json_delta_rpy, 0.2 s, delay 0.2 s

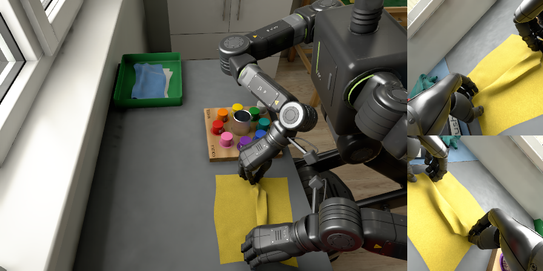R 327 226 17, -5 -1 -100, 96 28 -5, 0, tips 16 39 126, 22 52 126, 4 52 126, -13 47 121, -28 49 109. L 327 426 17, -3 1 -100, -99 13 3, 34, tips 16 -24 124, 21 -74 125, 4 -72 126, -13 -70 122, -29 -73 110. Base. Camera 476 671 687, -1 -67 -74, -100 1 0

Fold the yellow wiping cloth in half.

{"left": {"position": {"x": 1.1, "y": -0.8, "z": 0.3}, "grip": 0.42}}
